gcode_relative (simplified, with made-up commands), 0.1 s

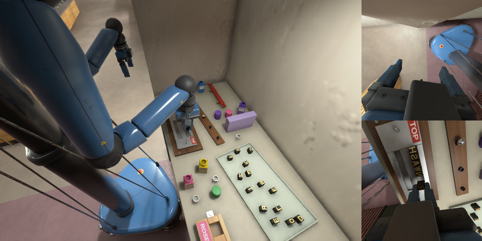R 349 -162 65, 0 0 -100, 92 -38 0, 17. L 299 329 143, 1 1 -100, -56 -83 -1, 94. Base. Camera 92 -536 629, 34 57 -75, 82 -57 -6

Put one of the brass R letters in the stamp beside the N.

T1 G91 G1 X-0.2 Y0.5 Z-4.1 A-0.1 B-0.1 C0.4 S0.0
